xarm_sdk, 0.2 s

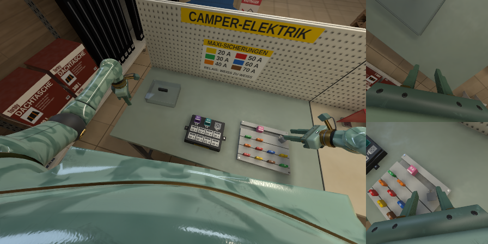R 412 -457 99, 39 40 -83, 71 -70 0, 45. L 481 383 97, 0 0 -100, -93 -37 0, 40. Base. Camera 82 11 686, 47 8 -88, 17 -99 0
right.set_servo_cartesian([412.0, -456.7, 98.7, -179.9, -34.0, 45.1])
right.set_gripper_position(346)
left.set_servo_cartesian([481.4, 383.3, 96.6, -180.0, -0.1, -68.4])
left.set_gripper_position(310)
base.move(0.0, 0.0, 0.0)

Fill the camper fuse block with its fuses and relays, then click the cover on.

right.set_servo_cartesian([410.7, -472.5, 85.9, -179.9, -35.5, 43.8])
left.set_servo_cartesian([481.6, 383.5, 96.3, -180.0, 0.0, -68.4])
base.move(0.0, -0.1, 0.0)
